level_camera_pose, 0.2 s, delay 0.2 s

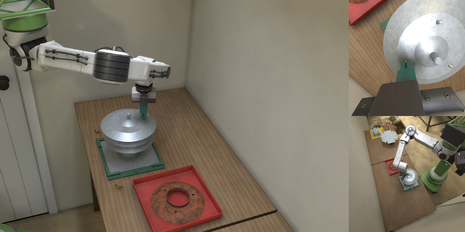R -78 845 1184, 0 100 0, -100 0 -7, 2. Base. Camera 1044, 4 58 81, 100 -6 0
R481711546500600500400500493002 B500500500

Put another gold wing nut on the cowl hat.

R481711546500600500400500492018
